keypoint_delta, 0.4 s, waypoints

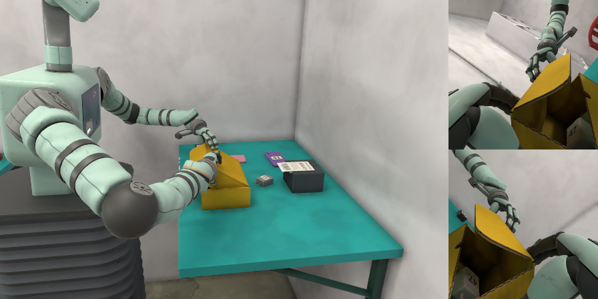R -28 422 915, 27 75 60, 10 -64 76, 59, tips 13 4 105, 17 76 105, 4 75 106. L -48 423 1095, 40 75 -52, -27 64 72, 60, tips 13 -3 105, 18 -77 105, 4 -75 105. Base. Camera 541, 0 36 93, 100 0 0

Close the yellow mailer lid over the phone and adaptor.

R510492496500507482482513499t500499499i500499500m500500500 L511492506495501511478518505t500501500i501502500m500500500 B500500500
